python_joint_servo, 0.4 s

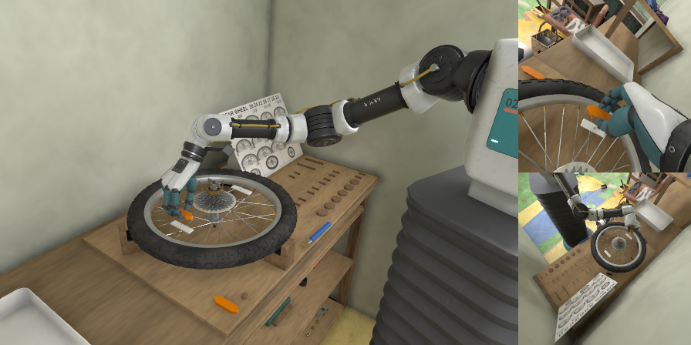R joints 16 53 74 73 -66 -38, 469 -540 945, 1 1 -100, 93 37 1, 16, tips 15 32 124, 23 63 125, 6 63 125, -10 42 56, -22 41 51. Torso joints 444. Base. Camera 750 247 1477, -49 -75 -45, -85 53 4
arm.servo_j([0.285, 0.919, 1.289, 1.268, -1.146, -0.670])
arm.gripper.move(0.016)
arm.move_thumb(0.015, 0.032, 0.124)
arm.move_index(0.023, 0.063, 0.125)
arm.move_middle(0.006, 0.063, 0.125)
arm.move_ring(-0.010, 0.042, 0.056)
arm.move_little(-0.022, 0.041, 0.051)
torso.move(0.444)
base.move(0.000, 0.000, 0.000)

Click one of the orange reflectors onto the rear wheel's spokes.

arm.servo_j([0.356, 0.894, 1.147, 1.271, -1.162, -0.795])
arm.gripper.move(0.001)
arm.move_thumb(0.017, 0.055, 0.115)
arm.move_index(0.021, 0.050, 0.121)
arm.move_middle(0.006, 0.052, 0.120)
arm.move_ring(-0.011, 0.042, 0.056)
arm.move_little(-0.021, 0.041, 0.051)
